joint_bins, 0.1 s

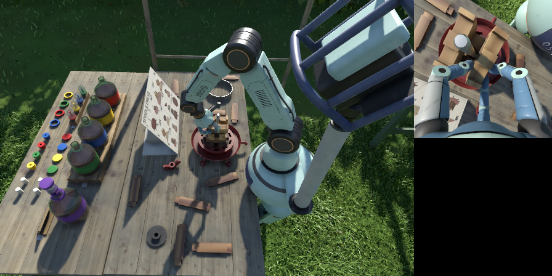R joints 20 22 125 -22 49 -92, 254 -182 204, -42 -18 -89, -4 98 -19, 27, tips 0 -27 147, 14 13 144, -14 12 144. Torso joints 300. Base. Camera 290 618 1165, -1 -61 -79, -100 -2 3

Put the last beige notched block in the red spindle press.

134 130 124 138 129 111 22 128 128 128 128 128 128 128 128 128 128 128 128 128
